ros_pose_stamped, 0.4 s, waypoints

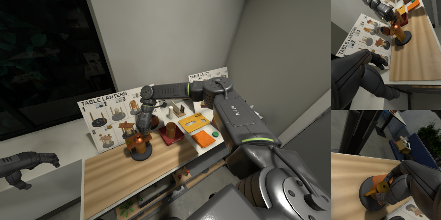R 487 -136 137, 0 0 -100, -68 73 0, 18, tips 13 18 105, 12 61 106, 6 37 62, -9 34 55, -18 33 49. L 440 235 206, 0 0 -100, -52 85 0, 60, tips 13 -3 105, 20 -76 105, 5 -76 105, -9 -34 55, -18 -33 50. Base. Camera 128 -41 590, 67 -37 -64, -49 -87 0
right_pose: {position: {x: 0.4872, y: -0.1363, z: 0.1365}, orientation: {x: 0.367, y: -0.930, z: -0.001, w: 0.001}}
right_gripper: {position: 0.0184}
right_thumb: {thumb_x: 0.0128, thumb_y: 0.0179, thumb_z: 0.1049}
right_index: {index_x: 0.0124, index_y: 0.0610, index_z: 0.1055}
right_middle: {middle_x: 0.0055, middle_y: 0.0367, middle_z: 0.0620}
right_ring: {ring_x: -0.0087, ring_y: 0.0338, ring_z: 0.0552}
right_little: {little_x: -0.0183, little_y: 0.0334, little_z: 0.0492}
left_pose: {position: {x: 0.4398, y: 0.2346, z: 0.2057}, orientation: {x: 0.273, y: -0.962, z: 0.002, w: 0.003}}
left_gripper: {position: 0.0602}
left_thumb: {thumb_x: 0.0129, thumb_y: -0.0029, thumb_z: 0.1049}
left_index: {index_x: 0.0198, index_y: -0.0759, index_z: 0.1053}
left_middle: {middle_x: 0.0049, middle_y: -0.0755, middle_z: 0.1054}
left_ring: {ring_x: -0.0087, ring_y: -0.0335, ring_z: 0.0550}
left_little: {little_x: -0.0181, little_y: -0.0328, little_z: 0.0500}
base: {forward: 0.0000, left: 0.0000, turn_left: 0.000}

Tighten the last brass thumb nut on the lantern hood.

right_pose: {position: {x: 0.4870, y: -0.1366, z: 0.1359}, orientation: {x: 0.325, y: -0.946, z: 0.001, w: 0.001}}
right_gripper: {position: 0.0000}
right_thumb: {thumb_x: 0.0128, thumb_y: 0.0239, thumb_z: 0.1049}
right_index: {index_x: 0.0124, index_y: 0.0550, index_z: 0.1055}
right_middle: {middle_x: 0.0047, middle_y: 0.0368, middle_z: 0.0620}
right_ring: {ring_x: -0.0088, ring_y: 0.0337, ring_z: 0.0552}
right_little: {little_x: -0.0173, little_y: 0.0324, little_z: 0.0502}
left_pose: {position: {x: 0.4399, y: 0.2346, z: 0.2056}, orientation: {x: 0.272, y: -0.962, z: 0.001, w: 0.003}}
left_gripper: {position: 0.0606}
left_thumb: {thumb_x: 0.0130, thumb_y: -0.0030, thumb_z: 0.1049}
left_index: {index_x: 0.0196, index_y: -0.0763, index_z: 0.1050}
left_middle: {middle_x: 0.0049, middle_y: -0.0758, middle_z: 0.1045}
left_ring: {ring_x: -0.0087, ring_y: -0.0337, ring_z: 0.0543}
left_little: {little_x: -0.0179, little_y: -0.0328, little_z: 0.0500}
base: {forward: -0.0001, left: -0.0001, turn_left: 0.000}
